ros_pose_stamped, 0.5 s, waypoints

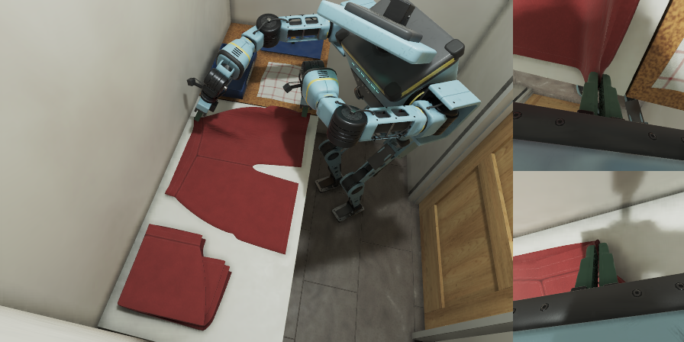R 750 -245 61, 43 -14 -89, -57 -81 -15, 4. L 345 -77 82, 2 4 -100, -56 -82 -5, 4. Base. Camera 876 654 1059, -21 -48 -85, -92 39 0
right_pose: {position: {x: 0.7503, y: -0.2449, z: 0.0606}, orientation: {x: -0.921, y: 0.311, z: -0.234, w: 0.004}}
right_gripper: {position: 0.0043}
left_pose: {position: {x: 0.3455, y: -0.0772, z: 0.0822}, orientation: {x: -0.955, y: 0.296, z: -0.006, w: 0.022}}
left_gripper: {position: 0.0045}
base: {forward: 0.0000, left: 0.0000, turn_left: 0.000}

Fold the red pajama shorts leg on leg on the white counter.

right_pose: {position: {x: 0.7611, y: -0.2301, z: 0.0854}, orientation: {x: -0.913, y: 0.319, z: -0.251, w: 0.049}}
right_gripper: {position: 0.0000}
left_pose: {position: {x: 0.3705, y: -0.0437, z: 0.1270}, orientation: {x: -0.954, y: 0.299, z: -0.002, w: 0.014}}
left_gripper: {position: 0.0000}
base: {forward: 0.0001, left: 0.0001, turn_left: 0.000}
